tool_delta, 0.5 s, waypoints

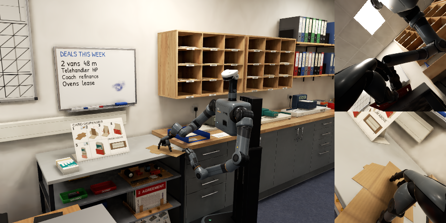R -19 721 2095, 0 100 0, -80 0 60, 71, tips 17 -13 122, 29 106 123, 6 44 75, -13 40 67. L 149 724 1984, -61 0 79, 0 100 0, 39, tips 17 -19 124, 26 -74 125, 6 -75 124, -15 -75 121. Base. Camera 1614, 0 19 98, 100 0 0

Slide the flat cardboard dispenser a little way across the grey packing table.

R500497498500499499496t500500500i499490503m500500500r500500501 L499500500500499499501t500500500i500499500m500500500r500500500 B500500500
